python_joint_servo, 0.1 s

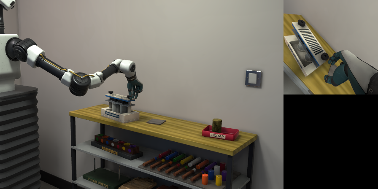R joints 23 54 83 60 -72 -12, 500 -540 165, 1 1 -100, 99 11 1, 41, tips 15 18 124, 24 73 125, 7 76 125, -10 41 66, -21 40 59. Torso joints 443. Base. Camera -1234 -1573 567, 86 48 -19, 49 -87 2
arm.servo_j([0.396, 0.946, 1.457, 1.047, -1.260, -0.207])
arm.gripper.move(0.041)
arm.move_thumb(0.015, 0.018, 0.124)
arm.move_index(0.024, 0.073, 0.125)
arm.move_middle(0.007, 0.076, 0.125)
arm.move_ring(-0.010, 0.041, 0.066)
arm.move_little(-0.021, 0.040, 0.059)
torso.move(0.443)
base.move(0.000, 0.000, 0.000)

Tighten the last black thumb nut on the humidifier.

arm.servo_j([0.516, 0.818, 1.408, 0.950, -1.347, -0.294])
arm.gripper.move(0.042)
arm.move_index(0.024, 0.075, 0.125)
